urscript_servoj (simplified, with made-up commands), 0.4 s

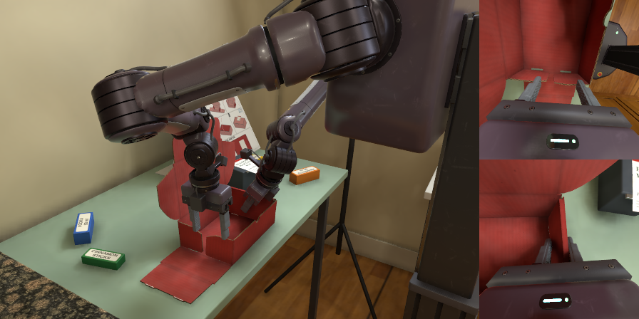R joints 61 34 -114 99 -34 -60 128, 439 -128 41, 53 -11 -84, 10 -98 19, 30. L joints 66 33 -99 96 -66 -17 66, 394 95 84, -4 -8 -100, -99 -12 5, 71. Torso joints 849. Base. Camera -168 759 632, 54 -75 -39, -81 -59 1
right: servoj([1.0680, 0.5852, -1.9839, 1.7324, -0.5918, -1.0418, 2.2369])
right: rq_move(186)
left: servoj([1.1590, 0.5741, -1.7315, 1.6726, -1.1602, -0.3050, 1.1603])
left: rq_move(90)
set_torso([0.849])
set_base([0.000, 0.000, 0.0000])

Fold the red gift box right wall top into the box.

right: servoj([1.1378, 0.6842, -2.1045, 1.7849, -0.3147, -0.8703, 2.1450])
right: rq_move(255)
left: servoj([1.1447, 0.5652, -1.7434, 1.6455, -1.1407, -0.3108, 1.1438])
left: rq_move(83)
set_torso([0.848])
set_base([0.000, 0.000, 0.0006])
